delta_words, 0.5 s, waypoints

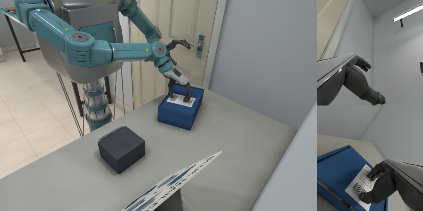R 104 462 723, 2 100 -1, 93 -2 -36, 47, tips 15 16 124, 21 77 125, 4 78 125. L 119 337 908, 60 20 -77, -57 79 -24, 83, tips 15 2 124, 21 -96 126, 4 -96 126. Base. Camera 555, 2 58 82, 100 -3 0

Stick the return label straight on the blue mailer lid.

R right 26 up 8 near 10 tipaway 0 open 1t500500500i500500500m500502501 L down 1t500500500i500500500m500500500 B500499500
